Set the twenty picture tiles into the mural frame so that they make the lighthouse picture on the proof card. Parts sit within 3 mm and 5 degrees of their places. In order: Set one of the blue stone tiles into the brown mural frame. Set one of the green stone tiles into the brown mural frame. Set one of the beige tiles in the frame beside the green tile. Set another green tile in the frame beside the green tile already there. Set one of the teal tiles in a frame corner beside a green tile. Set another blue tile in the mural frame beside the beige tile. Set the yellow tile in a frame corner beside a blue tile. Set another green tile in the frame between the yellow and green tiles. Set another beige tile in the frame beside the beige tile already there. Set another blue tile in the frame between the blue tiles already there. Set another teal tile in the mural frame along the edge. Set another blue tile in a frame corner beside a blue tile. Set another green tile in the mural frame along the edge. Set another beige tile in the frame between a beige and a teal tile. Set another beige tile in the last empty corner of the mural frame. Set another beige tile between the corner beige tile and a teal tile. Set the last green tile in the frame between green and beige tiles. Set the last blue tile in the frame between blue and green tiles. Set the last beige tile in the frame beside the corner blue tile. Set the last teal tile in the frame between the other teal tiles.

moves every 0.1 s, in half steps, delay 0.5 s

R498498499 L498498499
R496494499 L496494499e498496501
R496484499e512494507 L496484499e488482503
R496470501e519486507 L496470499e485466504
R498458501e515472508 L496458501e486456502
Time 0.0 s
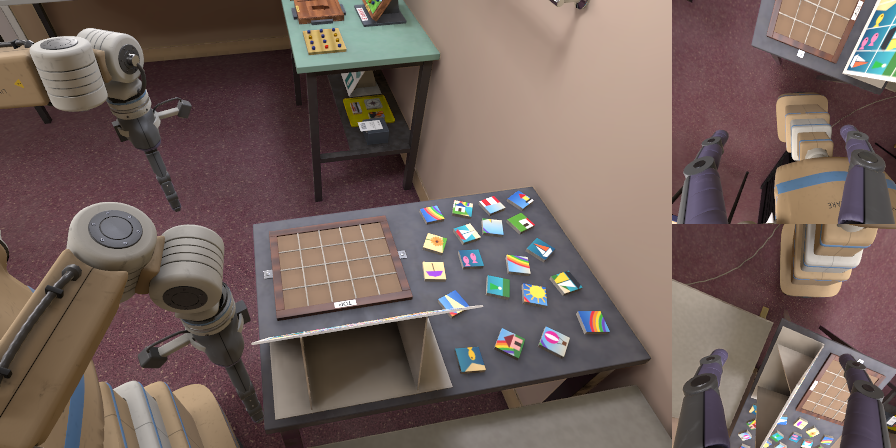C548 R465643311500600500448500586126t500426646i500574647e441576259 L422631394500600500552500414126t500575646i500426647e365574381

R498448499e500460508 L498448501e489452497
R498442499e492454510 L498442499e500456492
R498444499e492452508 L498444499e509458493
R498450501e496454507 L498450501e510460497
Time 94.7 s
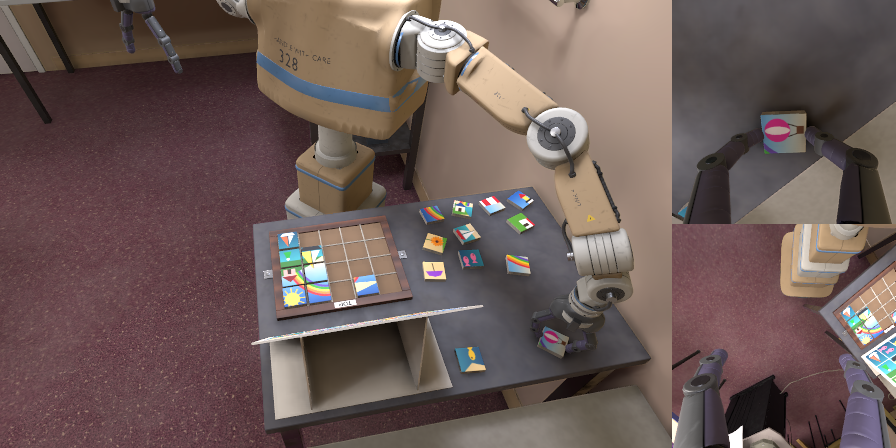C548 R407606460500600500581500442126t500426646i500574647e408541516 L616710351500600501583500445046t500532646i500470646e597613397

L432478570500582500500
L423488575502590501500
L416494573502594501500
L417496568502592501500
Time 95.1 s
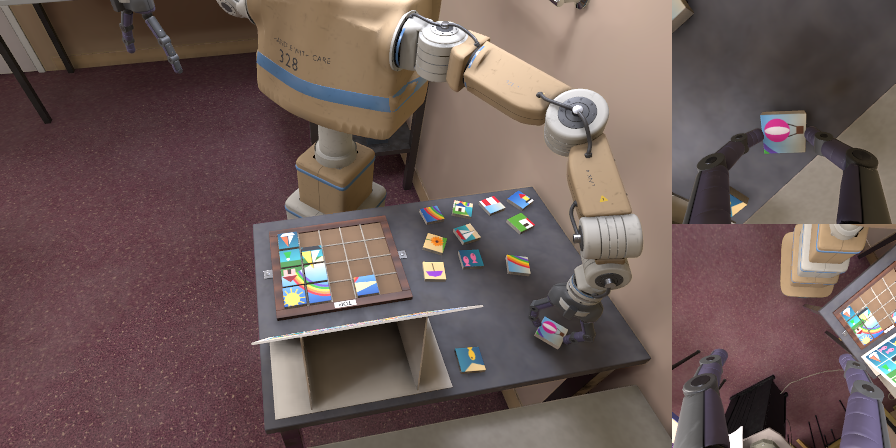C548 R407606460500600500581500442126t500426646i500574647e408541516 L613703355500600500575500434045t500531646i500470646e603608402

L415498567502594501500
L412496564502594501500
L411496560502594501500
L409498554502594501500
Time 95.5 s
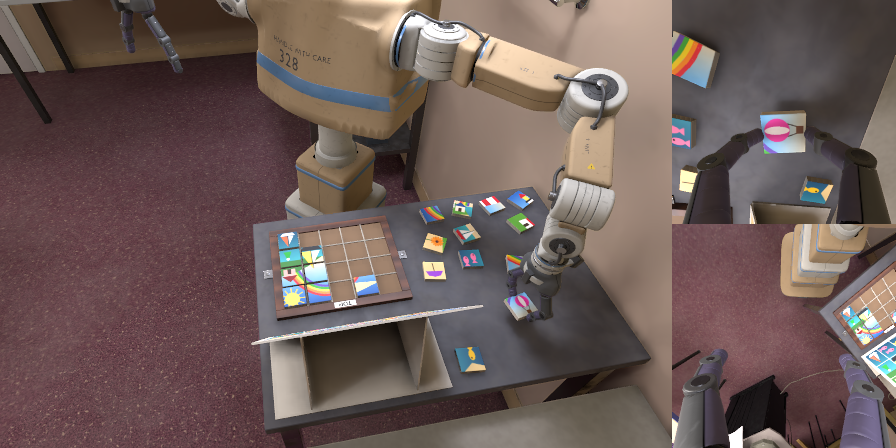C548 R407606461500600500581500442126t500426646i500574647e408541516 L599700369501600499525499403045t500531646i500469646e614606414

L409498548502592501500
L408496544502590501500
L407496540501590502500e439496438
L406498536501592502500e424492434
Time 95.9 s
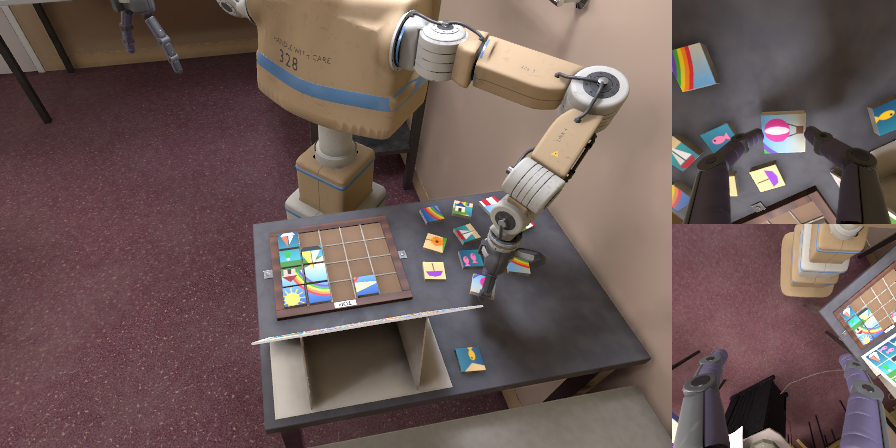C548 R407606460500600500581500442126t500426646i500574647e408541516 L580700382501600499457500409045t500531646i500469646e615605415

L403496531501592502500
L402496527502592501500
L401496523502592499500
L398498520500592500500
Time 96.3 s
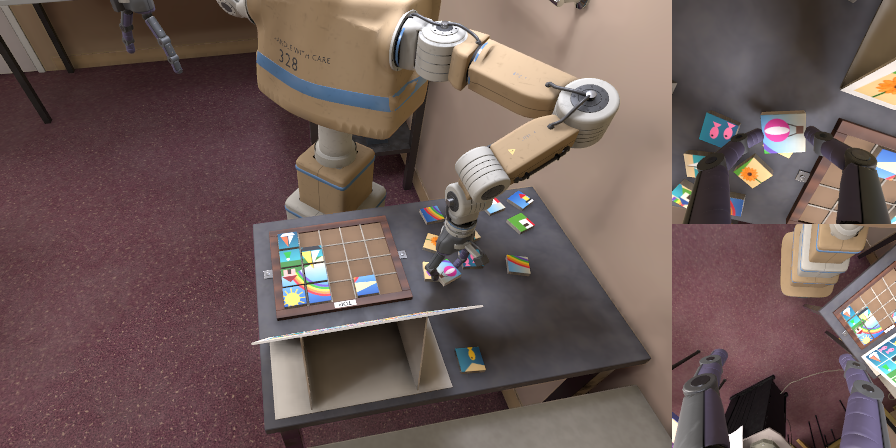C548 R407606460500600500581500442126t500426646i500574647e408541516 L561700391501600500410501456045t500531646i500469646e607606406

L394498515501592502500e385498465
L395498510501592502500e386496477
L398502505501588502500e391496487
L406508505501580502500
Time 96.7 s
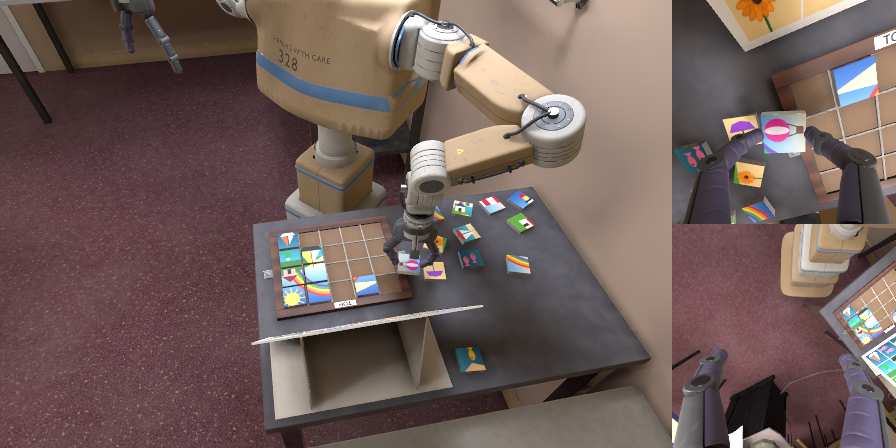C548 R407606460500600500581500442126t500426646i500574647e408541516 L541700397500600500403500523045t500531646i500469646e589605392

L423510500501566502500
L440510500501552502500
L461508500499534502500
L477504500498518501500
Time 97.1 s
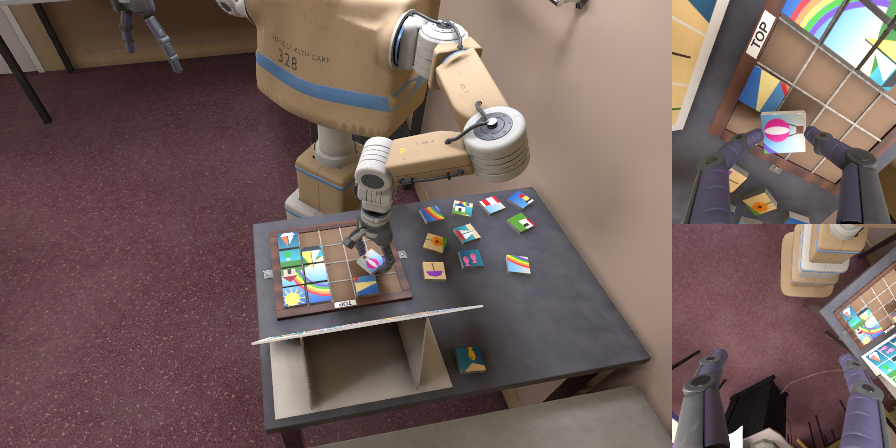C548 R407606460500600500582500442126t500426646i500574647e408541516 L519700399500600500438500578045t500531646i500469646e565604384

L490500501498508501500
hold
hold
L502496501
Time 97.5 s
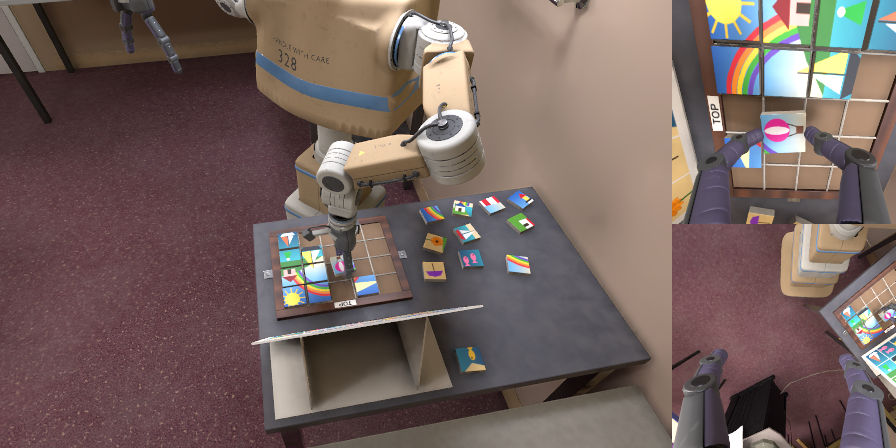C548 R407606460500600500582500442126t500426646i500574647e408541516 L503703399500600501478499598045t500531646i500469646e548605384

hold
hold
L502498501
L504498501
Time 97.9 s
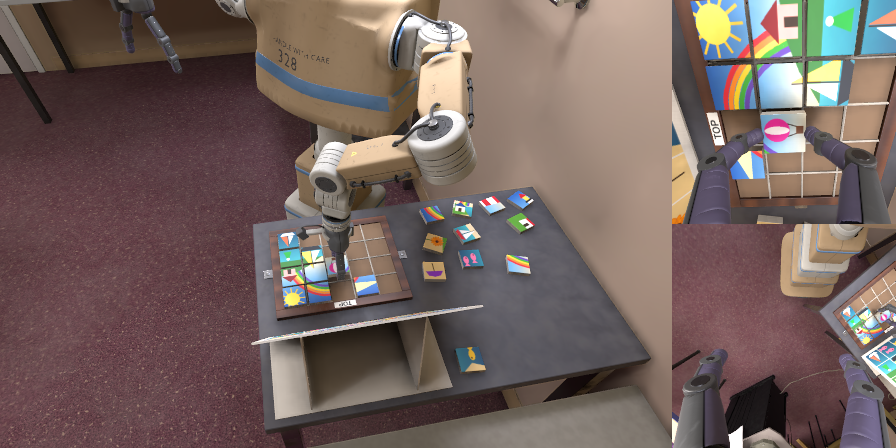C548 R407606461500600500581500442126t500426646i500574647e408541516 L501704398500600500483500599045t500531646i500469646e544606384

hold
hold
hold
L500506500500502500500
L500514500
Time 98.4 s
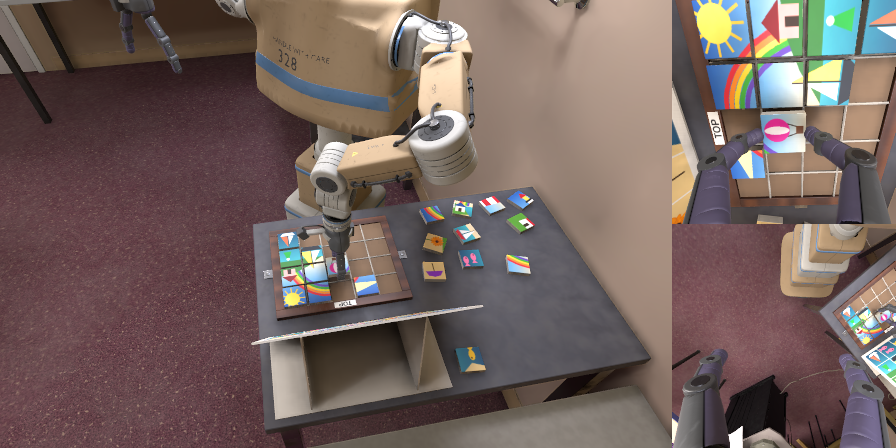C548 R407606461500600500581500442126t500426646i500574647e408541516 L501704398500600500483500599045t500531646i500469646e545606384

L501514502
L501510502
hold
L501502502
hold
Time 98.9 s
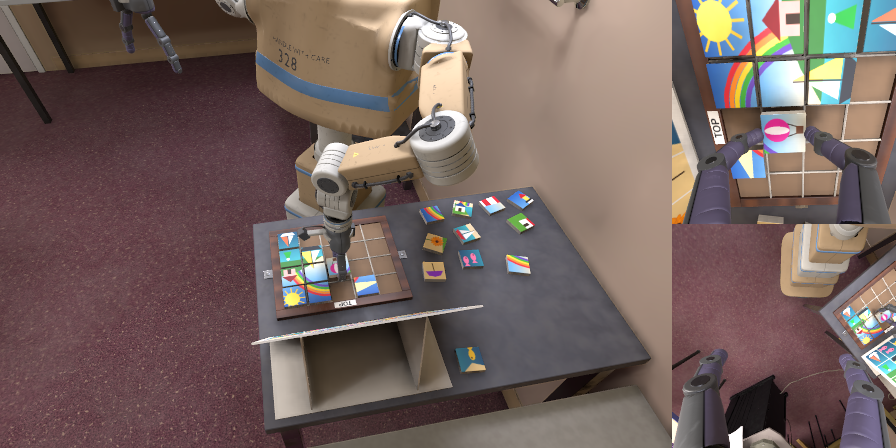C548 R407606461500600500581500442126t500426646i500574647e408541516 L502704398500600500484500599045t500531646i500469646e545606384

hold
hold
L501498502t500494499i500508499
Lt500499500i500501500
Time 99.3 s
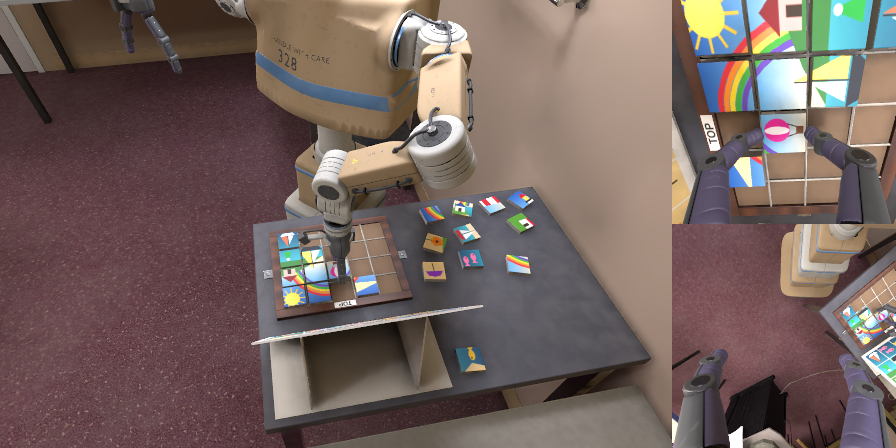C548 R407606460500600500581500442126t500426646i500574647e408541516 L502707398500600500484500599045t500531646i500469646e544608384

L501490502t500502500i500498500
L505480503t500504500i500496500
L517470508t500511500i500490500
L533466514i500490500
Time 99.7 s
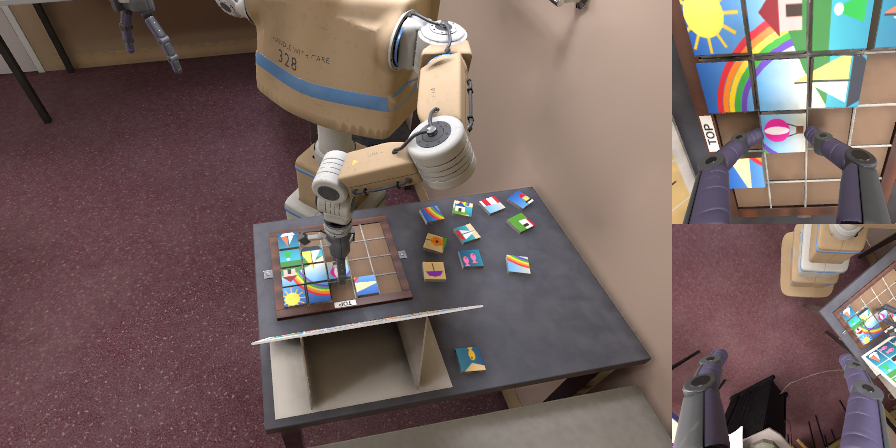C548 R407606461500600500581500442126t500426646i500574647e408541516 L502708398500600500484500599045t500531646i500469646e544608384

L558466523t500507500i500493500
L574472529t500502500
L573476532
L559482525
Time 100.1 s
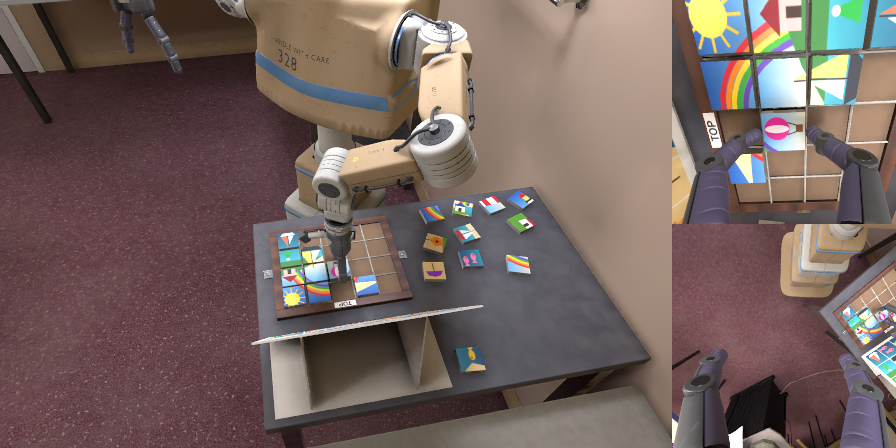C548 R407606460500600500581500442126t500426646i500574647e408541516 L502705398500600500484500599052t500534646i500466646e545607384

L538488517
L524494510
hold
hold
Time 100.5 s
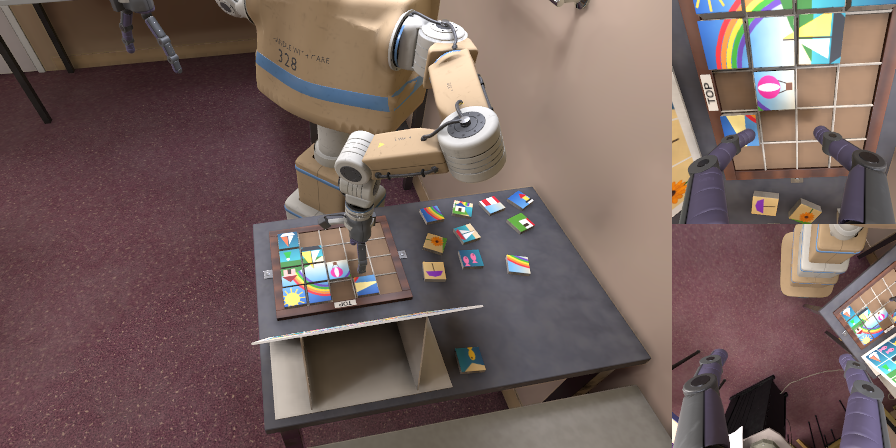C548 R407606461500600500581500442126t500426646i500574647e408541516 L515699403499600500484500599068t500543646i500458647e555604383

L501498504
hold
B500499501
B501491511
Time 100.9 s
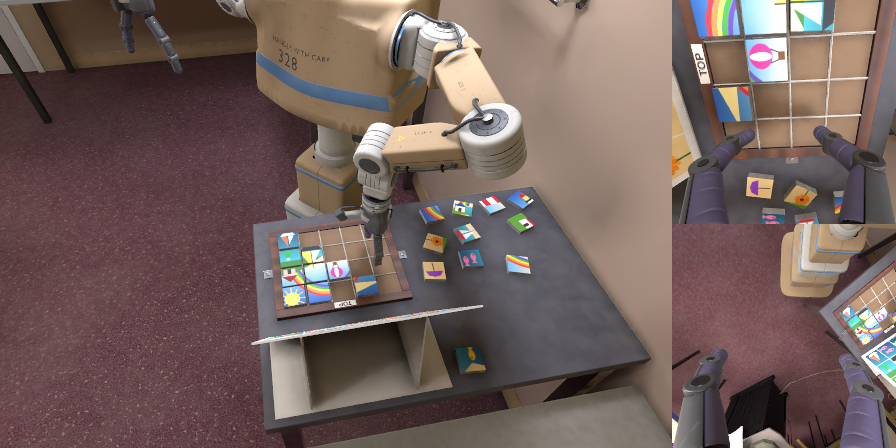C548 R407606460500600500581500442126t500426646i500574647e408541516 L522698406500600500484500599068t500543646i500458647e563603384

B502478528
B503466544
L493494506 B504461548
B504466542
B502479526
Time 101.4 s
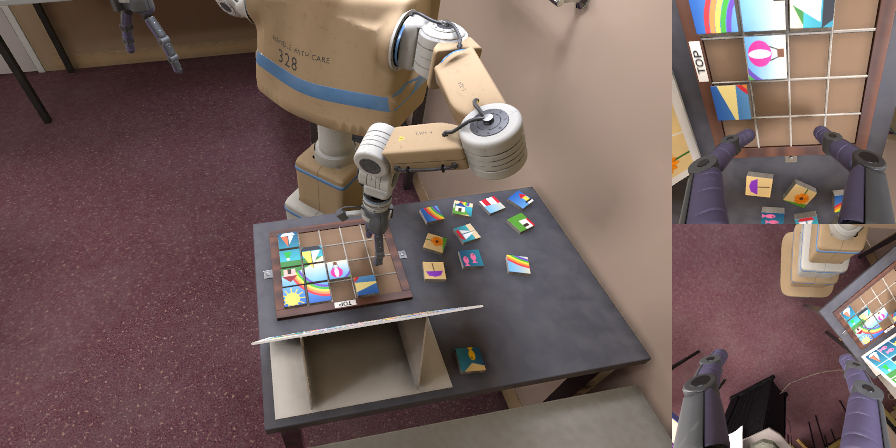C548 R407606460500600500582500442126t500426646i500574647e408541516 L523698406500600500484500599068t500543646i500458647e563603384

hold
hold
hold
hold
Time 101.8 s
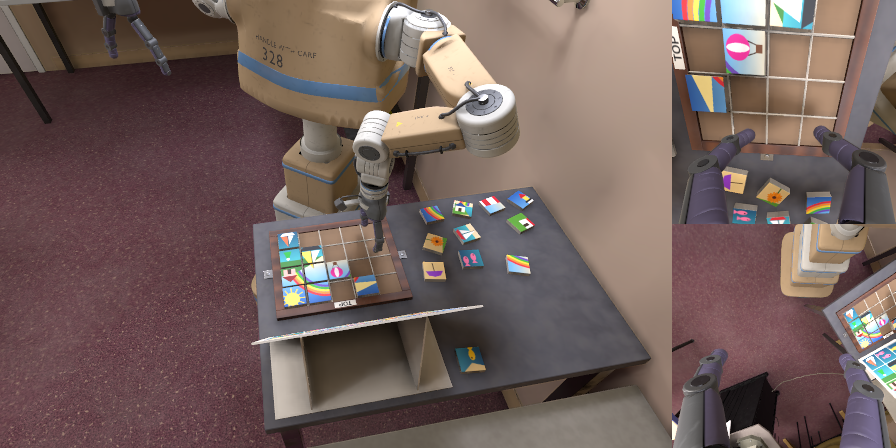C548 R399606457500600500588500453126t500426646i500574647e395541512 L521697417500600500472500596068t500543646i500458647e564603397

hold
hold
hold
hold
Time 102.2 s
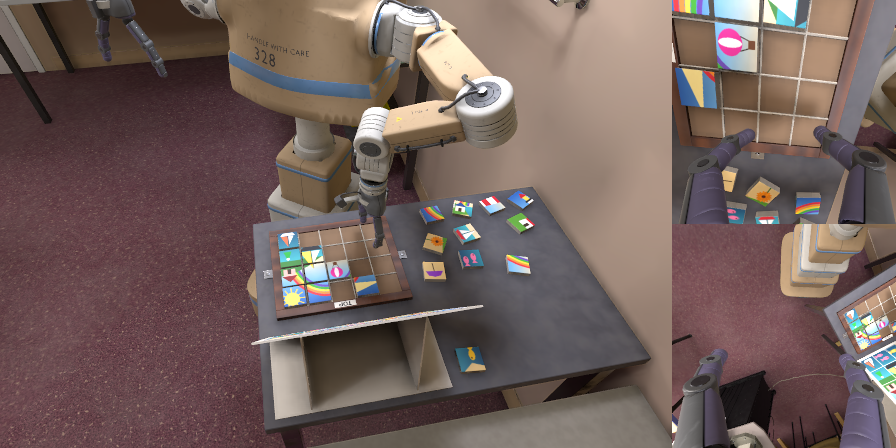C548 R400606454500600500590500456126t500426646i500574647e392541509 L522698418500600500469500595068t500543646i500458647e565603403

L514498505502486499500
L531498508504470501500
L554502514506450500500
L571504518508432500500
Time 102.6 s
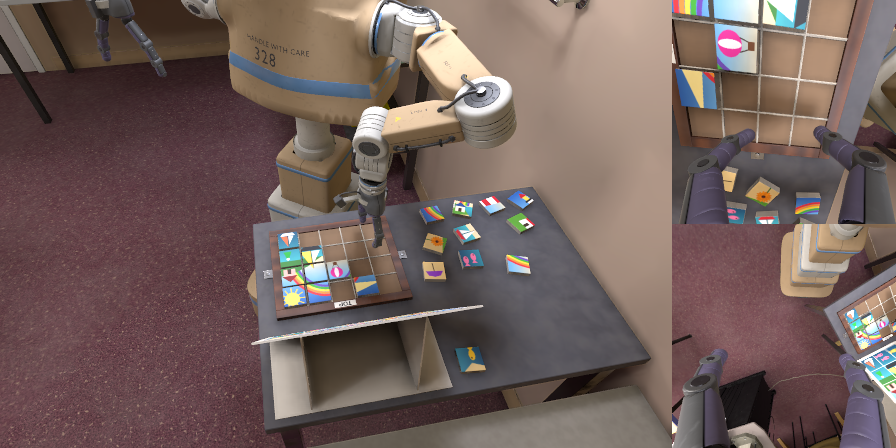C548 R399606455500600500589500455126t500426646i500574647e391541510 L521698419500600500469500595068t500543646i500458647e565603403

L587508522512418499500
L594508526513410496500
L599506535515404494500
L597502542514406492500
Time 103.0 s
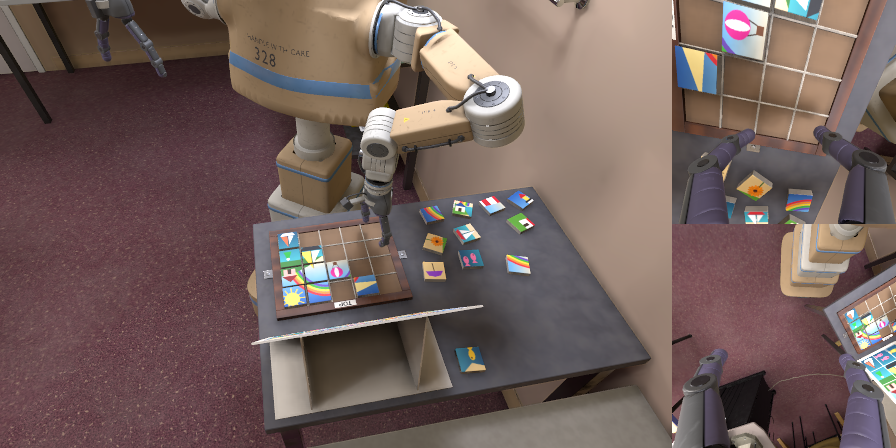C548 R399606455500600500590500455126t500426646i500574647e391541510 L525698419499600502456498590068t500543646i500458647e569603404

L591504552516412489500
L580510559513422488500
L559516563512442491500
L535520561507462494500
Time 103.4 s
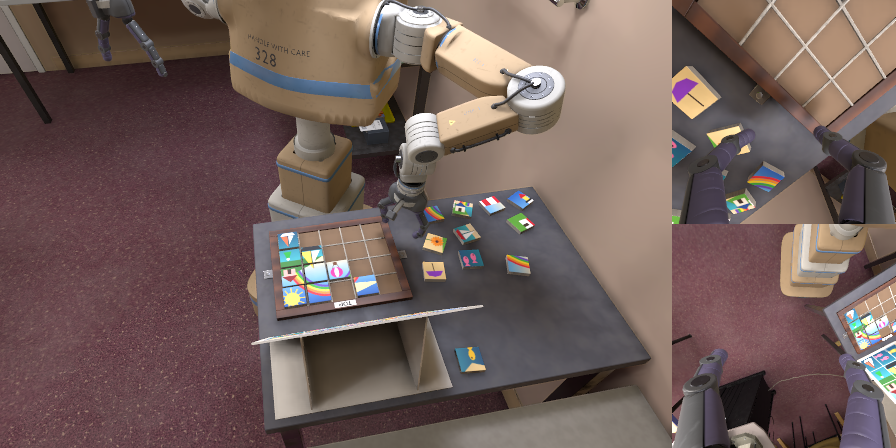C548 R399606455500600500589500455126t500426646i500574647e391541510 L544700424497599510412493548068t500543646i500458647e590605416

L517518545503482495500
L506512529501494498500
L500504515
hold
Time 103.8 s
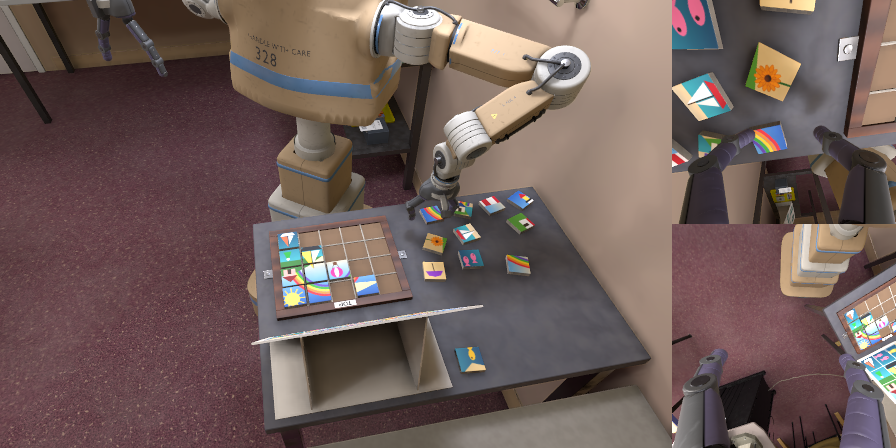C548 R399606455500600500589500455126t500426646i500574647e391541510 L562702436495598518401497487068t500543646i500458647e608606436

hold
hold
hold
hold
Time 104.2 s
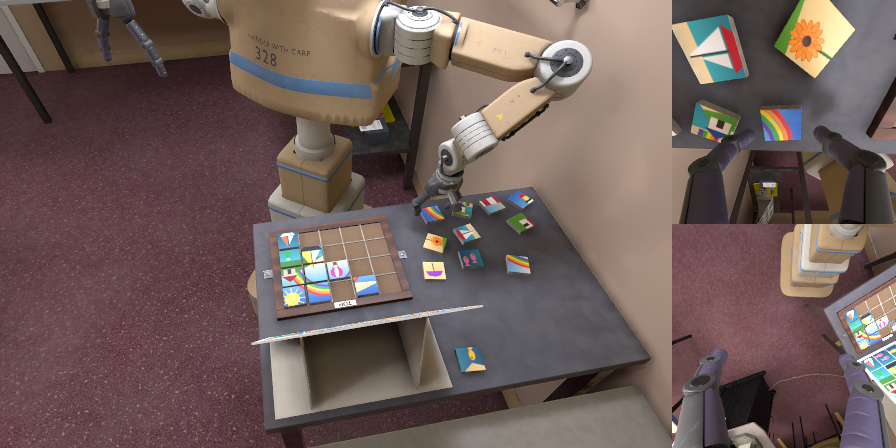C548 R399606455500600500589500455126t500426646i500574647e391541509 L565706444495598520403500475068t500543646i500458647e611606442

L496498501
hold
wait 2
L502514501t500488500i500512500
L502528501
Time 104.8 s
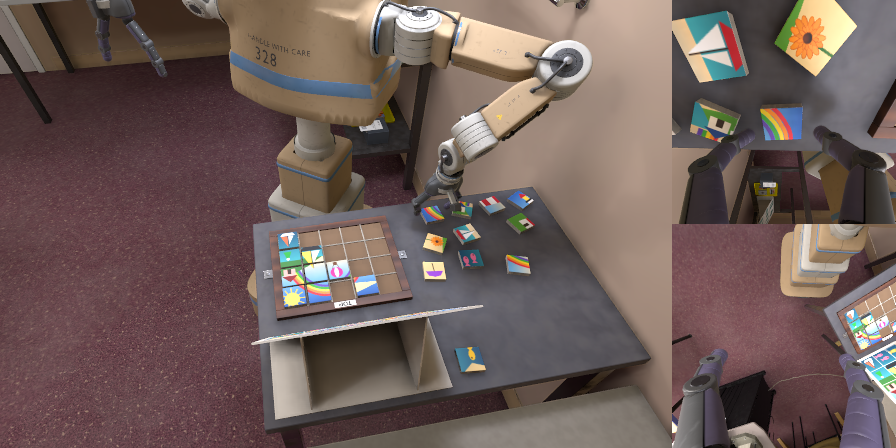C548 R399606455500600500589500455126t500426646i500574647e391541510 L565706444495598520403500475068t500543646i500458647e611606442

L502522501t500488500i500512500
Lt500489500i500512500
Lt500497499i500505499
Lt500493498i500511497
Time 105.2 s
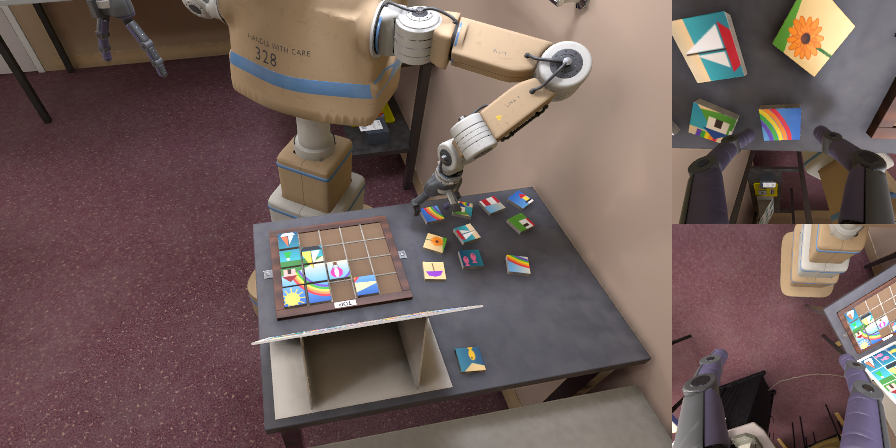C548 R399606455500600500589500455126t500426646i500574647e391541510 L565706444495598520403500475068t500543646i500458647e611606441

L499498502t500490496i500517495
L499496502t500489497
L499484502t500488497i500517496
L498474501500498500500
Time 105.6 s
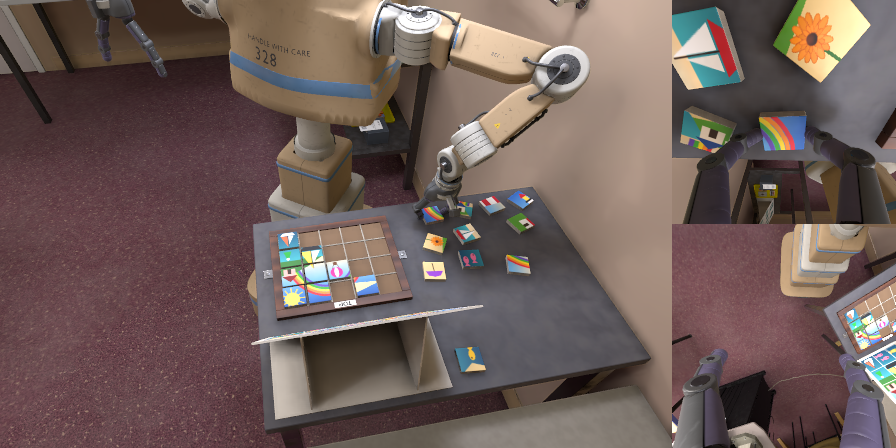C548 R399606455500600500589500455126t500426646i500574647e391541510 L565710444495598520403500475046t500531647i500468647e610607439

L492466488500492500500
L483464467500482500500
L468464443498468501500
L454470423498458501500
L442480410501448502500
